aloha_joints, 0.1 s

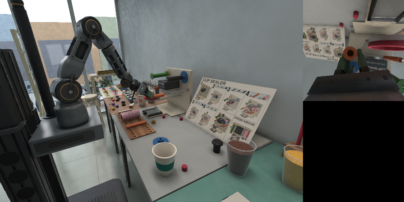R joints -20 25 129 -126 32 -46, 528 82 181, 76 -18 -62, 2 97 -26, 23. Torso joints 510. Base. Camera 151 -766 452, 39 87 -32, 90 -43 -7
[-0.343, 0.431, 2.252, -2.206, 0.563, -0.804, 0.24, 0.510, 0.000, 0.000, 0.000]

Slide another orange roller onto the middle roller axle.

[-0.338, 0.443, 2.232, -2.203, 0.557, -0.813, 0.14, 0.510, 0.000, 0.000, 0.000]
